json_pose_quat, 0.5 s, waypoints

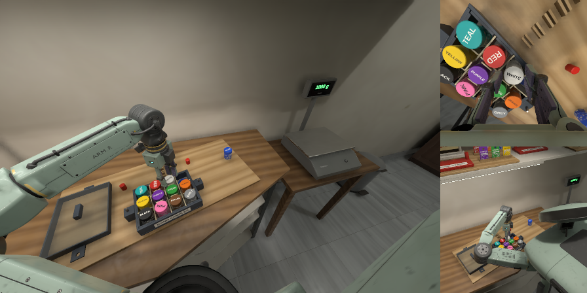R 637 -16 905, -1 0 -100, 74 -67 -1, 43. Base. Camera 233 -38 1349, 69 -34 -64, -44 -90 0
{"arm": {"position": [0.637, -0.016, 0.905], "rotation": [0.002, -0.914, -0.405, 0.002], "gripper": 0.043}, "base": [0.000, 0.000, 0.000]}

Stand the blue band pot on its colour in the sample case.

{"arm": {"position": [0.637, -0.018, 0.913], "gripper": 0.050}}
